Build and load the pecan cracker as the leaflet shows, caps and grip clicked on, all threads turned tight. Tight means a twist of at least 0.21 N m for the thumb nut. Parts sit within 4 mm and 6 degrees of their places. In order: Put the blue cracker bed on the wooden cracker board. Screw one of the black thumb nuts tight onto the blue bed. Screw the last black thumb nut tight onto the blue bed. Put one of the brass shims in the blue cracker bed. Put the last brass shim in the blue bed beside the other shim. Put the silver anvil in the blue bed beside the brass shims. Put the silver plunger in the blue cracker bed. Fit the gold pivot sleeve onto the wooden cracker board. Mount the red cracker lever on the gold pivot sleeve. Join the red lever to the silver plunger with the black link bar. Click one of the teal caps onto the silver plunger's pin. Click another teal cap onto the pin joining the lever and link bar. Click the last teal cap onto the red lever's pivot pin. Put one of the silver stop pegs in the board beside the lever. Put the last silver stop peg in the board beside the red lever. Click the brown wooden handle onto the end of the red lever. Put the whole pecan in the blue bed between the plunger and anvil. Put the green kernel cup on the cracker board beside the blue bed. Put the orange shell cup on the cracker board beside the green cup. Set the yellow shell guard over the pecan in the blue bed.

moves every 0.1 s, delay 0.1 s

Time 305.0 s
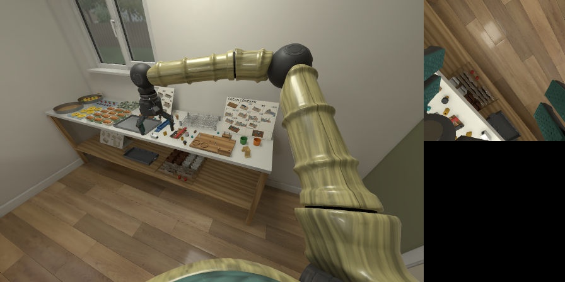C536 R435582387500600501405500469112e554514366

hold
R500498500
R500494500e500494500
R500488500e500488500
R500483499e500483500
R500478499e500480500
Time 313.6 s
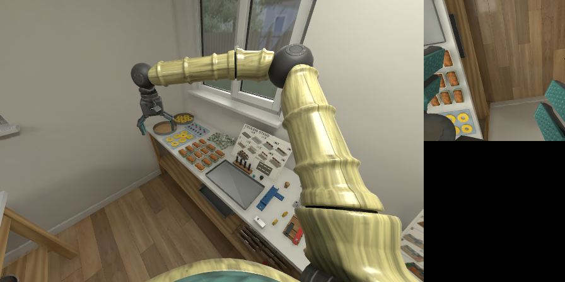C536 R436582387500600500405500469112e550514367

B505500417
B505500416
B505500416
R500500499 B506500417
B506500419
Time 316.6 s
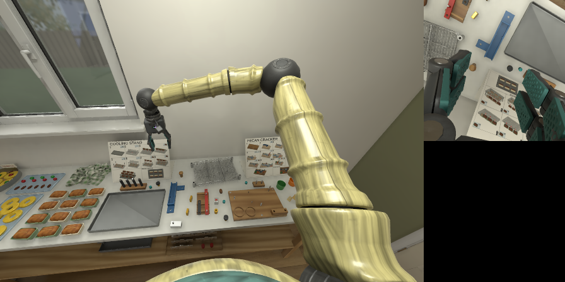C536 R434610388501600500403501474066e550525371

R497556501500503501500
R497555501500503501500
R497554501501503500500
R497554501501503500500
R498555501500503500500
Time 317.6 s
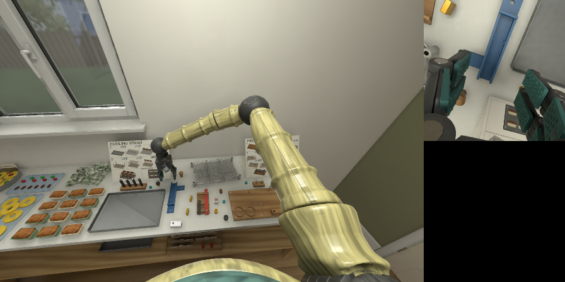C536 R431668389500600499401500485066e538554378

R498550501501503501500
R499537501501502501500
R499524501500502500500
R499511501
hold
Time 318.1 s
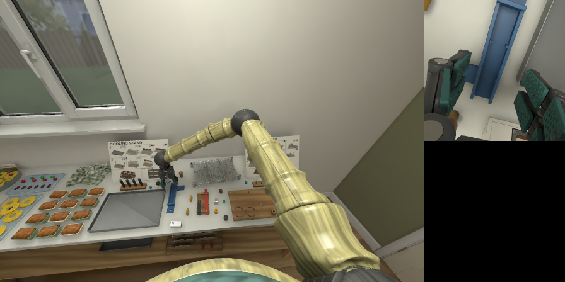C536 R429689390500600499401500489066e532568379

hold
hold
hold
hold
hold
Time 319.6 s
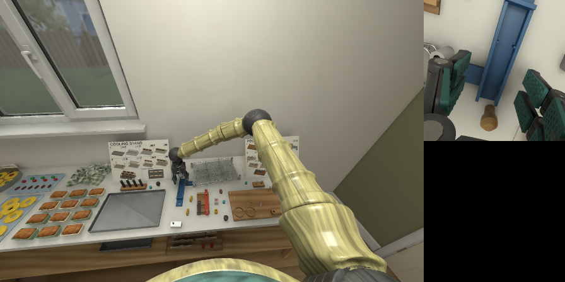C536 R445690402500600500400500494066e545568380

R499500500
R499502500500500500487
R498509496
R497517492
R496524490
R496527491
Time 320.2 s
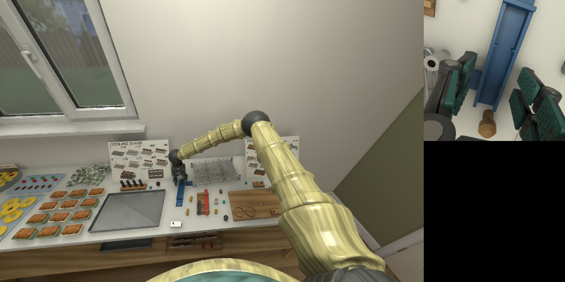C536 R444694401500600500400500494053e543571380

R498524494
R500516498
R500507500
R500501500
hold
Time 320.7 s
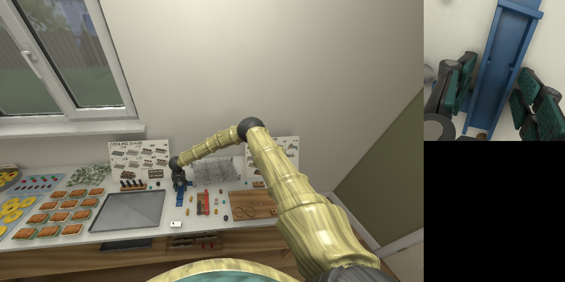C536 R443705398500600500400500494053e540577380

R500500499500500500481
hold
hold
hold
hold
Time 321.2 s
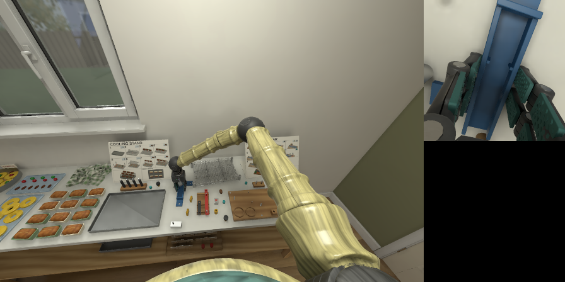C536 R443705398500600500400500494042e540577380

hold
R499490500
R499480500
R500473500
R501472499
R501470500500502500500
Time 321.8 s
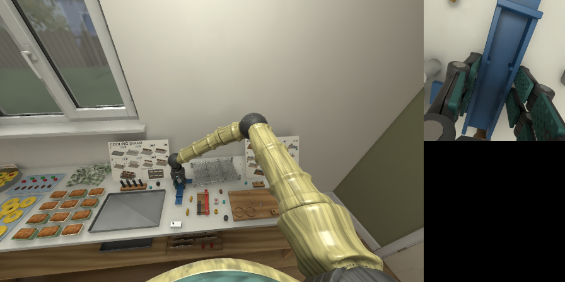C536 R443696398500600500400500494042e542572380

R504470500500505500500
R516469497500510500500
R531470494500515499500
R544478493500518500500
R551487492499519500500
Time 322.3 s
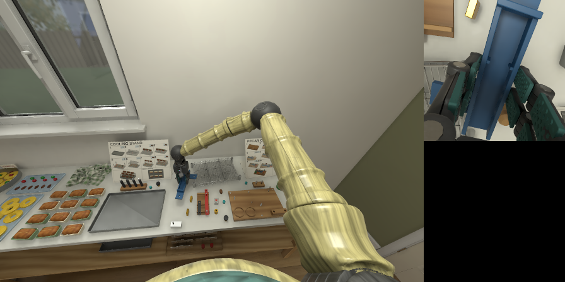C536 R456680396500600501401499516042e557558380

R554495492499519500500
R553499491499519499500
R553500490499519499500
R554500491500519499500
R554500491500519499500
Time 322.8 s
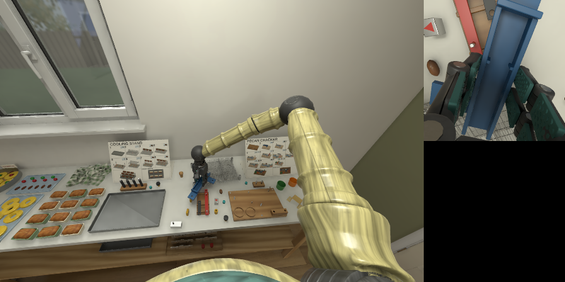C536 R485679392500600501414499550042e583552374

R553500491499518499500
R553500492499518500500
R553500491500519500500
R553500490500519499500e550503476
R553500491500519499500e548504474
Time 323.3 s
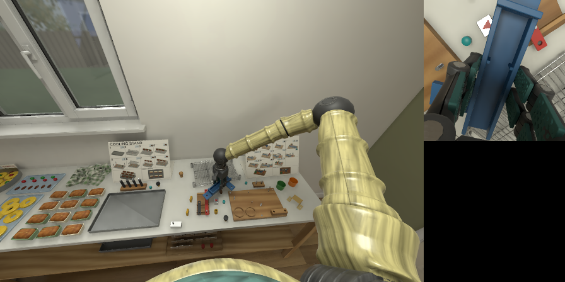C536 R512680388500600501434499575042e604550366

R553501492500519499500e547504472
R553500491499519499500
R553502490499519499500
R552504491500519500500
R550509492500518499500
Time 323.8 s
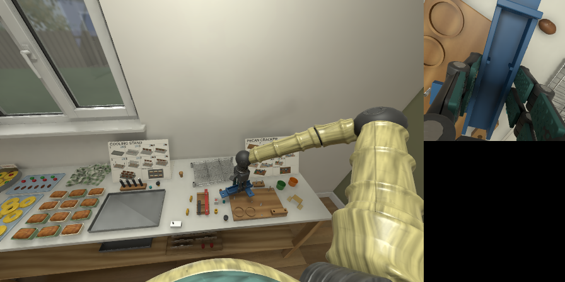C536 R544681383500600500469500595042e636554346

R545513493500517499500
R530516496500513499500
R515515497500508499500
R504508499500504499500
hold
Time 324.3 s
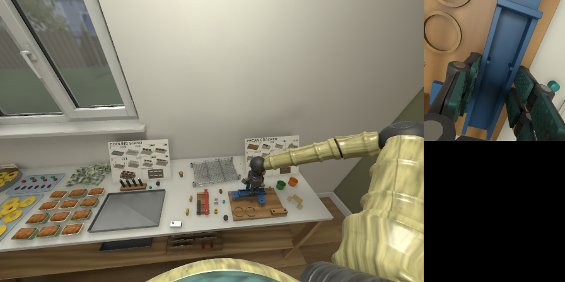C536 R559688381501600500490500599042e645559338

R499498499
hold
hold
R499499500
R498499500
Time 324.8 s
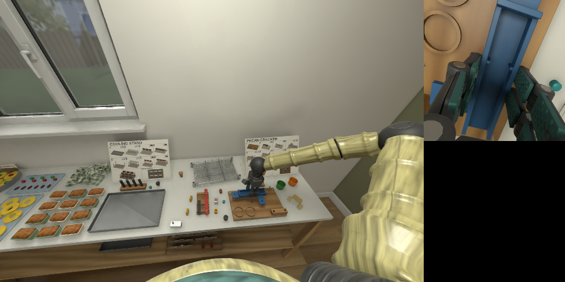C536 R559688381501600500490500599042e645559338

hold
hold
hold
R500505500e501505500
R501511500500500501500e500507501
R502511500
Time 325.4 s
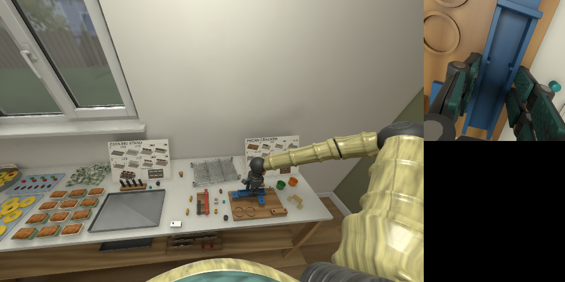C536 R559689381501600500490500599042e645560338

R501509500
R500511499
R499513499
R500512499
R500508499
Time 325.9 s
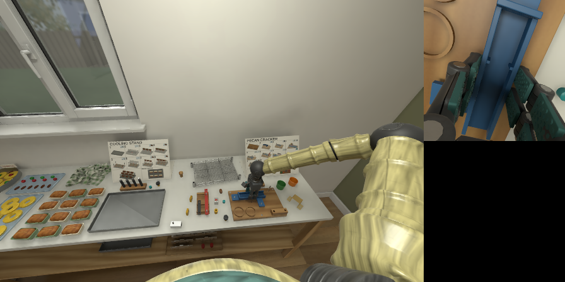C536 R559698381500600500490500599042e642563341

R500503500
hold
hold
R499500500
R499500500500500500510
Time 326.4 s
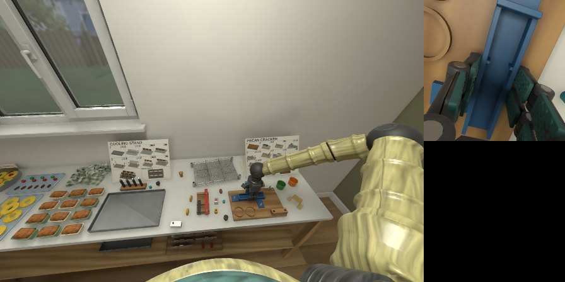C536 R559699382500600500490500599042e642563342

R499499500500500500507
hold
R500499499
hold
hold
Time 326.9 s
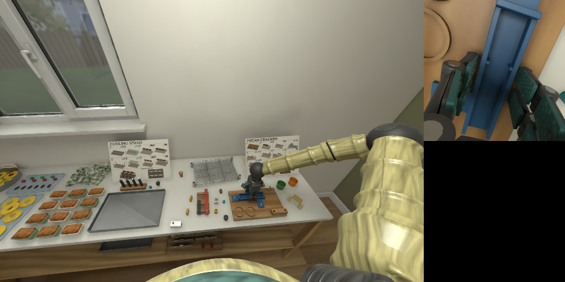C536 R559699381500600500490500599049e642563342

hold
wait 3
R500499499
hold
hold
hold
